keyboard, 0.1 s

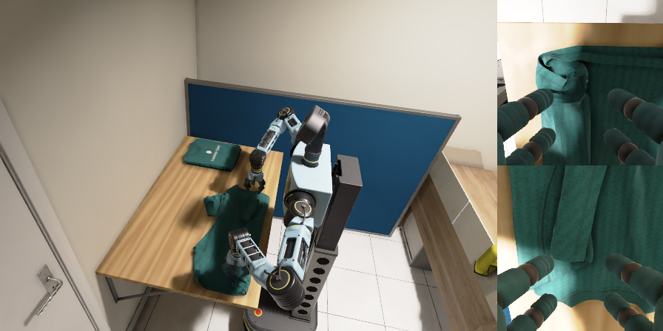R 120 1140 1222, 0 100 0, -98 0 18, 39, tips 18 -28 131, 19 27 131, -19 28 131, -19 -28 131. L 38 1140 711, 0 100 0, -98 0 19, 41, tips 19 29 131, 19 -29 131, -19 -29 131, -19 29 131. Base. Camera 1259, 5 62 78, 100 -8 0

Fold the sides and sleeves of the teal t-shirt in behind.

R> f5 s1 L> f5 z2
